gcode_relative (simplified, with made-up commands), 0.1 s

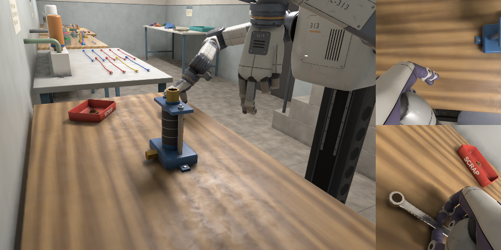R 492 -355 756, 7 -1 -100, 99 -16 7, 2, tips 18 34 105, 18 57 108, 7 44 64, -10 43 57, -22 42 52. L 579 139 989, -59 -31 -74, -66 -34 67, 96, tips 17 10 124, 22 -103 125, 6 -100 126, -10 -40 66, -21 -39 60. Base. Camera 1021 542 1136, -51 -77 -38, -84 55 3

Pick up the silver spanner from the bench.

T1 G91 G1 X0.0 Y0.0 Z0.0 A0.0 B0.0 C0.0 S0.0
T2 M100 (thumb) 0.0 0.7 -1.0
